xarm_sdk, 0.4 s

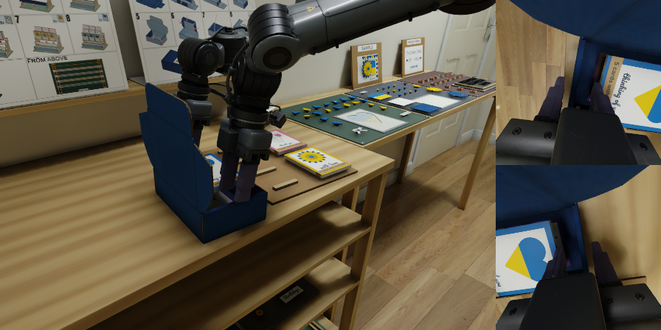R 556 -183 91, 21 -1 -98, -5 -100 0, 41. L 566 18 91, 20 0 -98, -5 -100 -1, 41. Base. Camera 913 476 423, -57 -69 -44, -78 62 3
right.set_servo_cartesian([556.3, -183.0, 91.3, 179.8, -12.1, -2.6])
right.set_gripper_position(367)
left.set_servo_cartesian([565.9, 17.7, 90.6, -179.5, -11.7, -2.9])
left.set_gripper_position(369)
base.move(0.0, 0.0, 0.0)

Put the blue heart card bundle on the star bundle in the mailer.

right.set_servo_cartesian([557.0, -180.0, 57.4, 180.1, -12.2, -2.5])
right.set_gripper_position(376)
left.set_servo_cartesian([566.2, 14.0, 57.3, -180.0, -11.9, -3.0])
left.set_gripper_position(378)
